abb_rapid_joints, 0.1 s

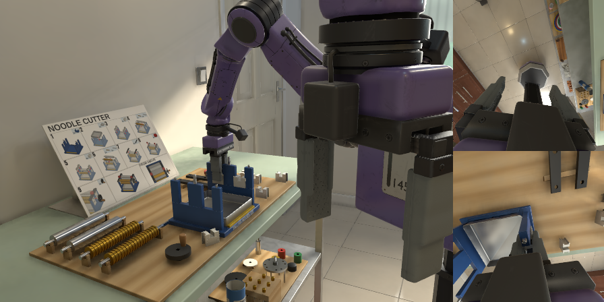R joints 143 13 -72 116 60 -57 -29, 214 -602 99, 1 0 -100, -85 -53 -1, 19. L joints 151 32 51 97 -8 -107 80, 461 158 318, 0 0 -100, 0 -100 0, 94. Torso joints 743. Base. Camera 673 349 456, -44 -86 -26, -89 46 -4
T_ROB_R: MoveAbsJ [142.8,12.8,-71.8,116.0,59.9,-56.8,-29.1], vmax, fine, tool0;
T_ROB_R: g_MoveTo 18.9;
T_ROB_L: MoveAbsJ [150.8,32.5,50.9,96.5,-8.3,-107.2,79.6], vmax, fine, tool0;
T_ROB_L: g_MoveTo 94.0;
Set_torso [743.4];
Set_base [0.0,0.0,0.0];

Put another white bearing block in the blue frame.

T_ROB_R: MoveAbsJ [142.3,12.7,-71.6,115.7,59.7,-57.1,-28.5], vmax, fine, tool0;
T_ROB_R: g_MoveTo 31.9;
